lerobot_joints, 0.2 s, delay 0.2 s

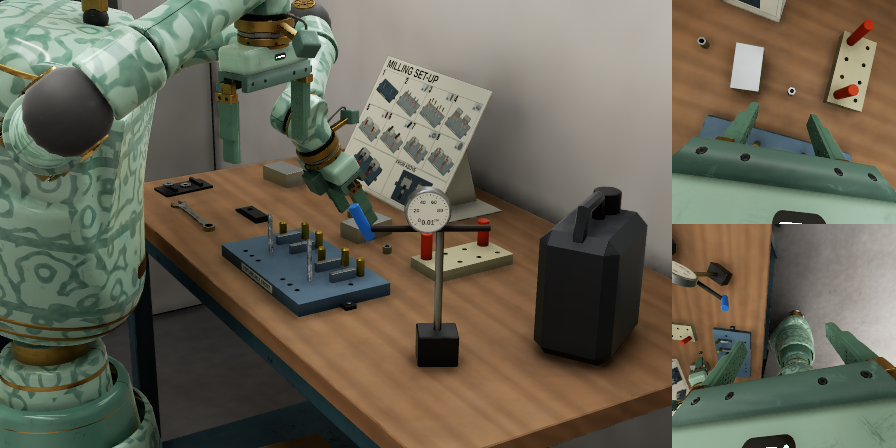R joints 149 67 -100 112 -119 147 -152, 396 -334 333, -1 1 -100, -61 -79 0, 110. L joints 111 20 -108 116 105 -115 -8, 496 106 84, 41 30 -86, 59 -81 1, 68. Torso joints 223. Base. Camera 525 -1628 716, -3 93 -35, 100 3 -1
{"right_j1.pos": 148.7, "right_j2.pos": 67.0, "right_j3.pos": -99.7, "right_j4.pos": 112.4, "right_j5.pos": -119.5, "right_j6.pos": 147.5, "right_j7.pos": -152.3, "right_grip.pos": 100, "left_j1.pos": 111.1, "left_j2.pos": 19.8, "left_j3.pos": -108.1, "left_j4.pos": 115.8, "left_j5.pos": 105.3, "left_j6.pos": -114.7, "left_j7.pos": -8.1, "left_grip.pos": 62, "t1.pos": 223.5, "forward.pos": 0.0, "left.pos": 0.0, "turn_left.pos": 0.0}

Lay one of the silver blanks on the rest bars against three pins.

{"right_j1.pos": 148.7, "right_j2.pos": 67.0, "right_j3.pos": -99.7, "right_j4.pos": 112.4, "right_j5.pos": -119.6, "right_j6.pos": 147.5, "right_j7.pos": -152.3, "right_grip.pos": 100, "left_j1.pos": 111.0, "left_j2.pos": 31.6, "left_j3.pos": -113.2, "left_j4.pos": 122.6, "left_j5.pos": 98.6, "left_j6.pos": -115.2, "left_j7.pos": -7.2, "left_grip.pos": 62, "t1.pos": 223.4, "forward.pos": -0.1, "left.pos": 0.1, "turn_left.pos": 0.0}
